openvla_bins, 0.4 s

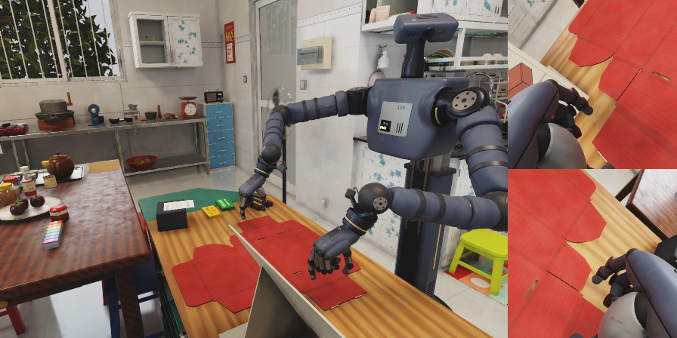R 1 155 1132, 12 94 33, -88 25 -39, 44, tips 15 8 122, 15 90 126, 6 43 74, -10 40 66, -21 39 60. L 191 260 783, 10 95 30, 99 -12 4, 44, tips 16 -8 122, 15 -90 126, 6 -43 74, -10 -40 66, -22 -39 60. Base. Camera 1299, -3 -96 -29

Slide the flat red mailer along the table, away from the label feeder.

115 147 146 128 128 127 101 128 133 128 128 123 128 128 128 127 128 128 127 128 128 128 112 147 141 129 136 129 109 128 128 128 128 129 126 128 127 128 129 128 128 128 127 128 128 128 128
